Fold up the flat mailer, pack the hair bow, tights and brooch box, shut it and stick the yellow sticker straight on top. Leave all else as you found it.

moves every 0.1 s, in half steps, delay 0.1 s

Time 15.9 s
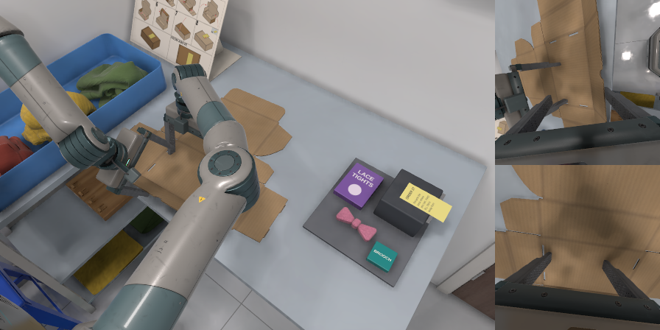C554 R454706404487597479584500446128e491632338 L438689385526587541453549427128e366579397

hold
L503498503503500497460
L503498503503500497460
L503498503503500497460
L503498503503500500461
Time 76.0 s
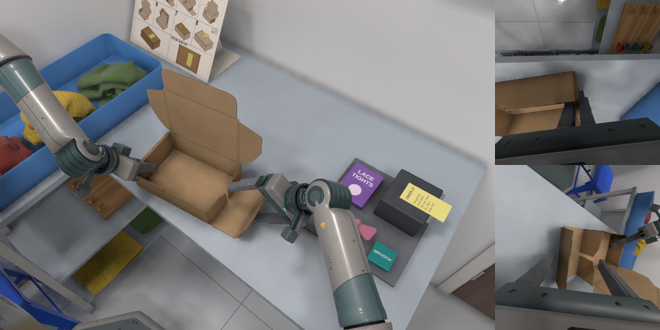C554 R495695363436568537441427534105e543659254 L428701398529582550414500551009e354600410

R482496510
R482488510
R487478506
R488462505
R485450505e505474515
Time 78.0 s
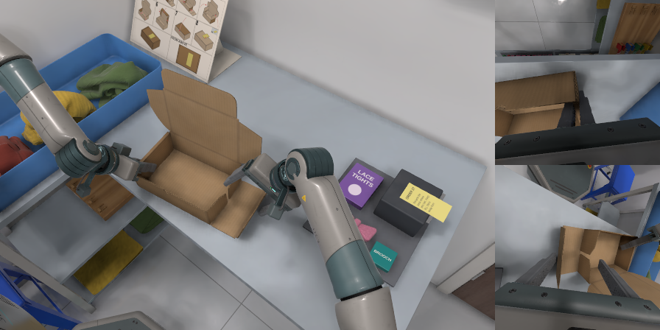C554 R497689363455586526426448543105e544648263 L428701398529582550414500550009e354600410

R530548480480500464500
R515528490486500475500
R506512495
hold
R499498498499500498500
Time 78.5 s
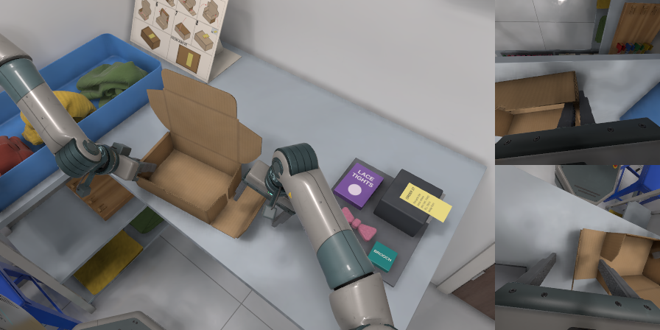C554 R503698359473595516418468548105e543645267 L428701398529582550414500551009e354600410

hold
hold
hold
hold
R499498498500500500460
R499498498500500500460
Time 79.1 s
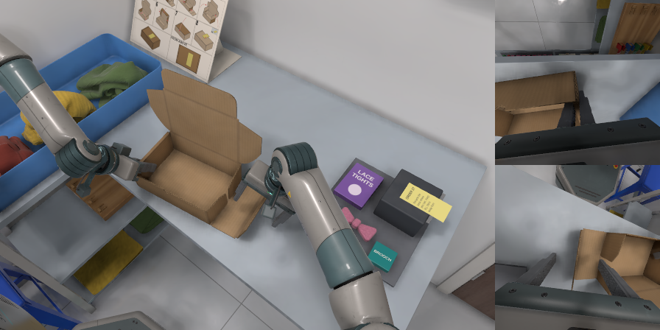C554 R503697359473595515418469548105e543645268 L428701398529582550414500551009e354600410

R499498498500500500460
R497498500500500500460
R497498500500500500460
R497498500500500500464
hold
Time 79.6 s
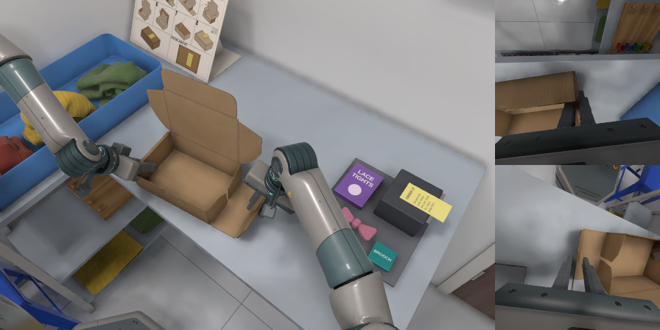C554 R502697359473595515418469548011e543645268 L428701398529582550414500551009e354600410

hold
hold
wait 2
R494486502494500490500
R488474505489500478500
R481458508483500467500
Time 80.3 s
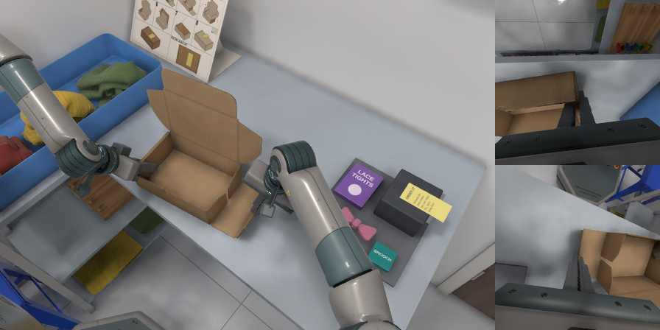C554 R502697359476596514417472548002e543645268 L428701398529582550414500550009e354600410

R475452511480500464500
R469446516479500463500e465434604
R463446519477500461500e455420610
R457448524477500461500e442402616
R451454526477500461500e431388613
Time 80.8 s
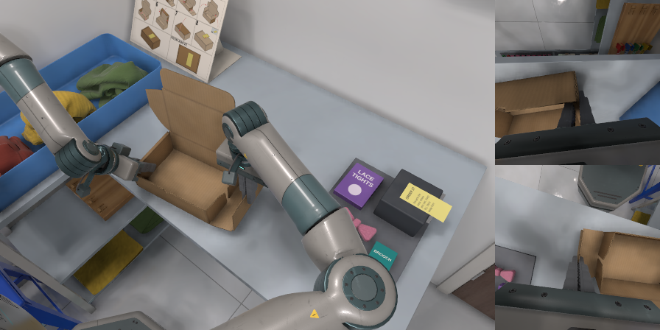C554 R497687362503600497414504551002e537632288 L428701398529582550414500550009e354600410

R445464529477500461500e415384613
R445470529479500463500e404392609
R459480522486500472500e425428578
Re460468540
hold
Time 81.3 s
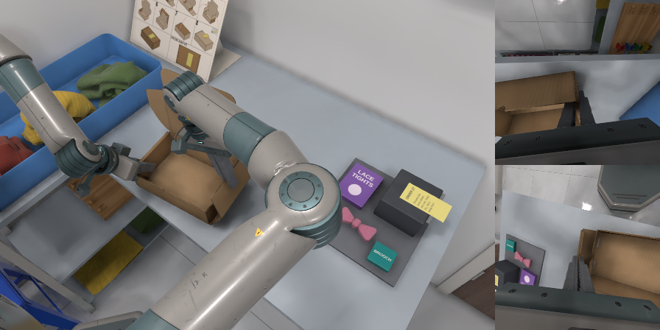C554 R488680368530594481419535547002e520610311 L428701398529582550414500550009e354600410

hold
hold
hold
R503498495507498508540
R512496490512500516540
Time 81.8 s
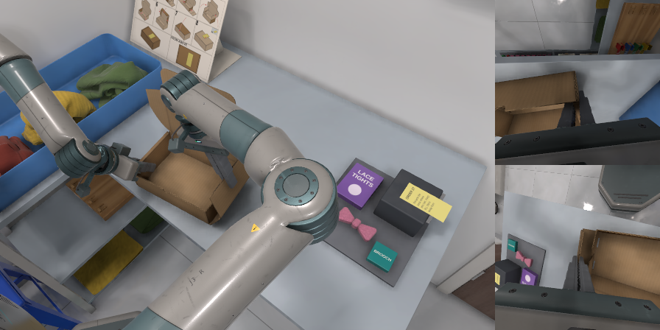C554 R488680368530594481419535547002e518609312 L428701398529582550414500550009e354600410

R530498480522500534540
R545504472529500549540
R543518471537500561540
R533532477540500568532
R516544488543500571500e576602340
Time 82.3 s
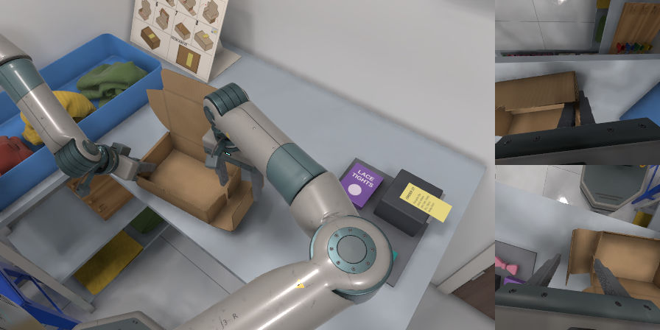C554 R494682364500600499414501550098e533615293 L428701398530582550414500550009e354600410

R505548496544500576500e556608354
R493544504544500576500
R488536505543502571500
R490522506530502550500
R494510502518502527500
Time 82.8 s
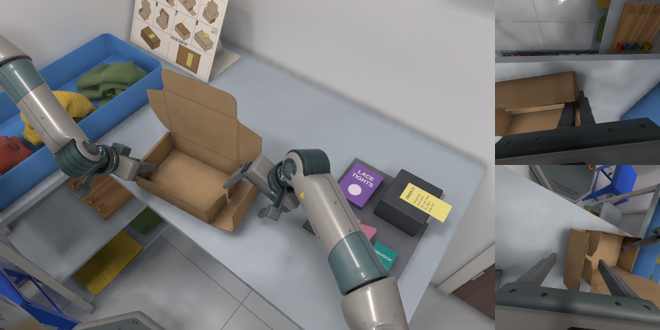C554 R495691363450582528429442541105e545637263 L428701398530582550414500551009e354600410

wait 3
R497498500
hold
hold
R496498501
hold
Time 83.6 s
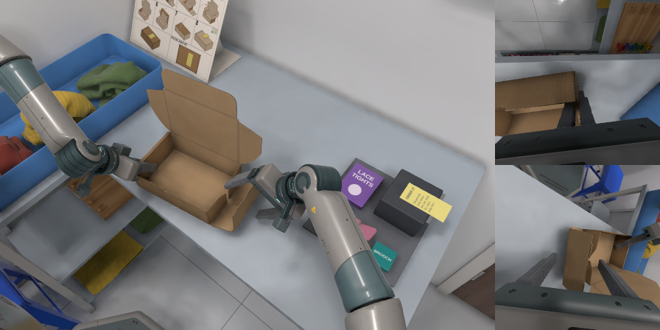C554 R494692364444576533434435539105e545643257 L428701398530582550414500551009e354600410

hold
hold
hold
R493508504506500510500
R484516509511500519500
R469518516511500519500
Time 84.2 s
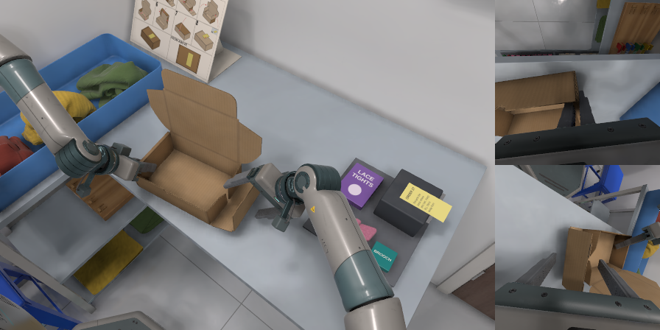C554 R494692364444576533435435538105e545643258 L428701398530582550414500551009e354600410

R457506524509500513500
R460490521
R472476514502500506500
R481462508505500509500
R478454511508500512500
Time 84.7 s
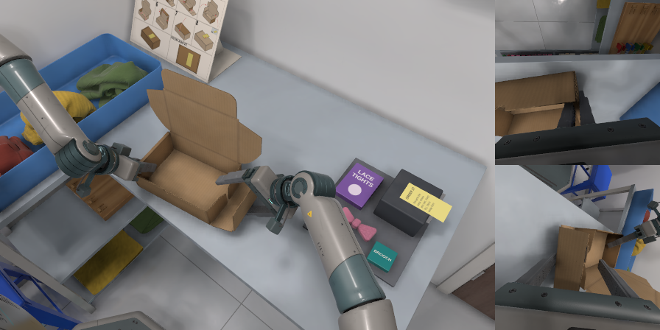C554 R487693368436568537442426534105e544648259 L428701398530582550414500551009e354600410

R471454515510500515500
R464460520510500518500e496508511
R459472522510500518500
R460482524510500518500
R471492515508500512500
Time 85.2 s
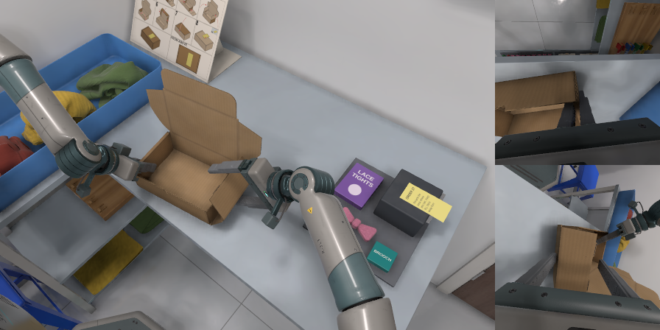C554 R482685371430558541450419530105e544649260 L428701398529582550414500550009e354600410

R482496507
hold
hold
hold
R497498500501500502465
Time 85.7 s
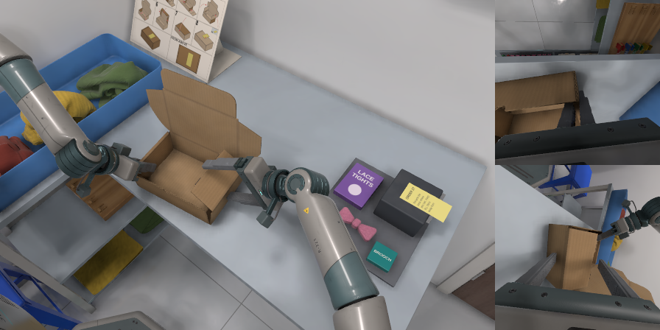C554 R478684373427553543454415527105e543651261 L428701398529582550414500550009e354600410

hold
hold
hold
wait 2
R496500501499500498500
R496504501494500490500
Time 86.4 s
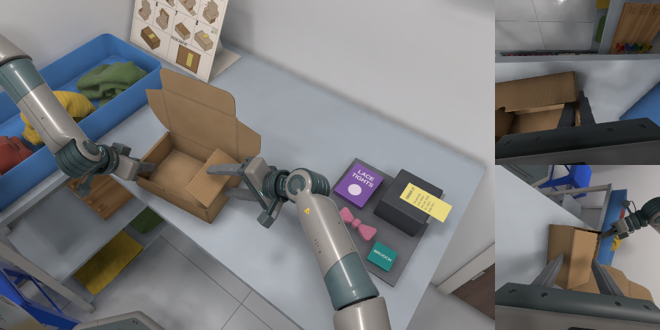C554 R479684373427553543454415527070e543652261 L428701398529582550414500550009e354600410

R494510502488498476500
R496514501483498467500
R497518500480500464500
R500520497480500464500
R502518496480500467500
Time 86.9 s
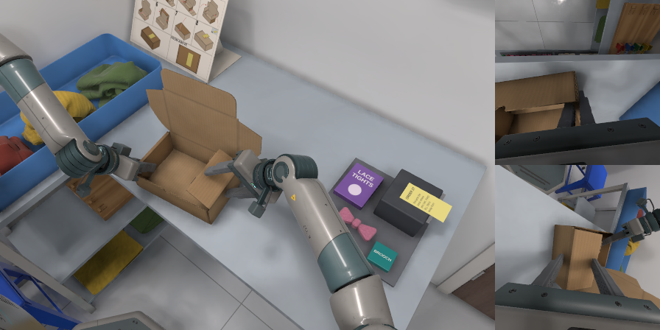C554 R478687373438569536440428535070e543645266 L428701398529582550414500550009e354600410

R502512499485500476500
R502506499
R500502500498500494500
hold
R499498498
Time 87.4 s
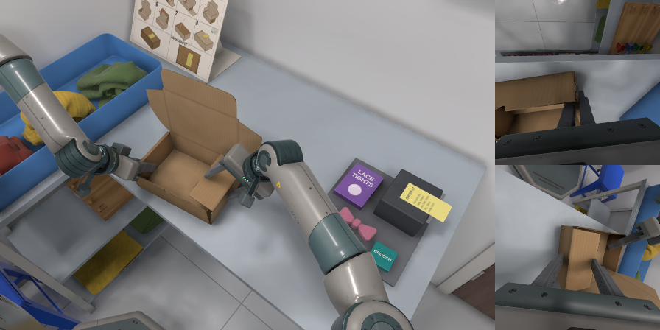C554 R479689373447580530431440540070e542639273 L428701398529582550414500550009e354600410

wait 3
R497498497
hold
hold
R499498498
hold
hold
R499504496500506484470
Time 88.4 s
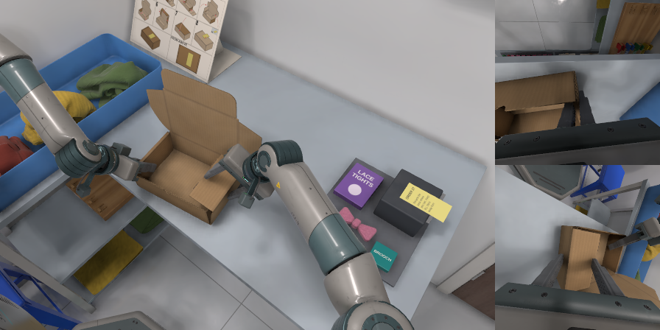C554 R479689373448580530431440540070e542639272 L428701398529582550414500551009e354600410

R500508494499510472500e497460515
R498506494498510464500e497452521
R496504495499508469500
R495504494501506473500
R495506494500506476500
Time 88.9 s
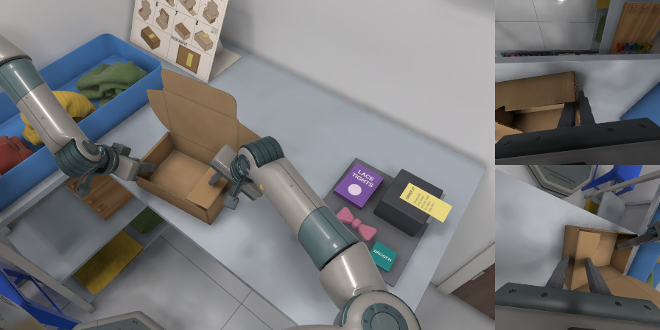C554 R479690372463587532424452544040e542632274 L428701398530582550414500551009e354600410

R496506495500506476500
R495506497500506476500
R495506497502506475500
R495506497501506473500
R495514494504506468500
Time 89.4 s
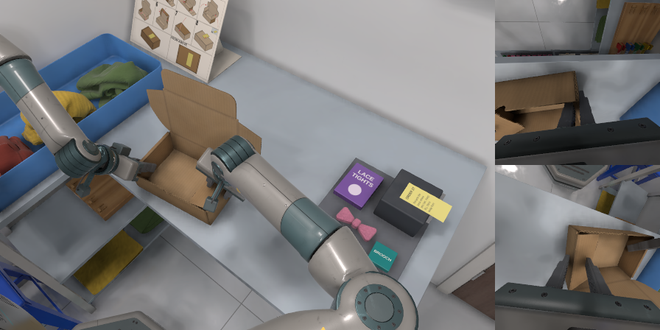C554 R479692371481592534419466547040e540627279 L428701398530582550414500551009e354600410

R492518494507506459500
R492524491512506456500
R491524492513504457500
R492528491513504460500
R495526491513502460500
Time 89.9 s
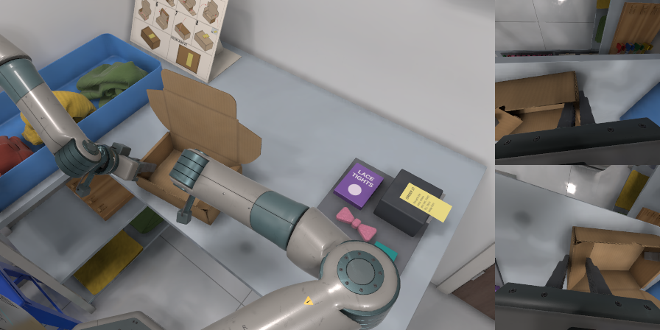C554 R478695370509591540414487550041e536624289 L428701398530582550414500551009e354600410

R508524485510502462500
R520516480508500467500
R518510482505500478500
R512506487502500487500
hold
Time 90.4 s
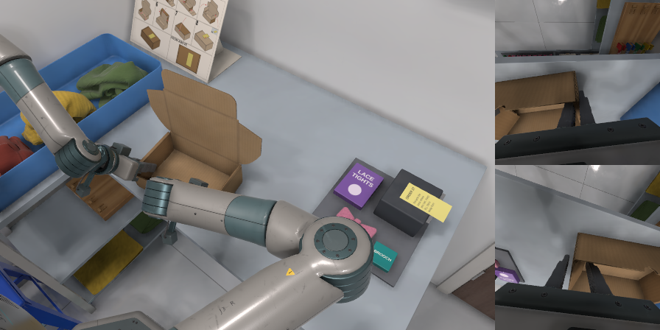C554 R479700368532582547414505550041e531626298 L429701397530582549414500551009e354600410

hold
hold
hold
hold
hold
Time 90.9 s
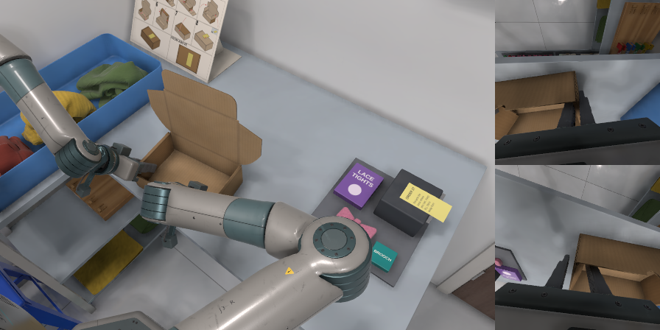C554 R480700367533581548414506550041e531626299 L429701397530582549414501551009e354600410

hold
hold
R503500497499500498460
hold
hold
